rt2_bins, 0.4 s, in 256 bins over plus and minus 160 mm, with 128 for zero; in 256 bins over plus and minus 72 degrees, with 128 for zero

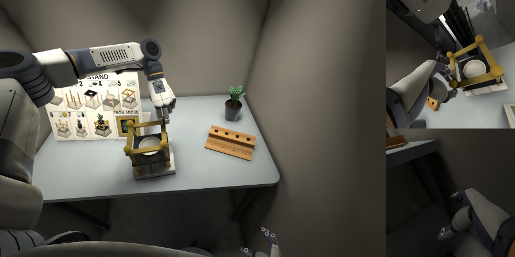R 259 -201 672, 50 50 -70, 70 -71 0, 96, tips 15 -12 123, 21 106 124, 4 106 125, -13 107 122, -28 104 102. L 523 211 1010, 0 1 -100, 81 59 0, 27, tips 14 -26 124, 25 -68 126, 6 -68 125, -10 -43 56, -22 -42 51. Base. Camera 127 15 1427, 65 13 -75, 19 -98 0

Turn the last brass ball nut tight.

0 128 128 128 128 128 128 0 128 128 128 128 128 128 128 128 128 128 128 128 128 128 128 127 128 128 128 128 209 175 129 129 128 127 127 128 129 127 128 128 130 135 128 130 132 128 128 128
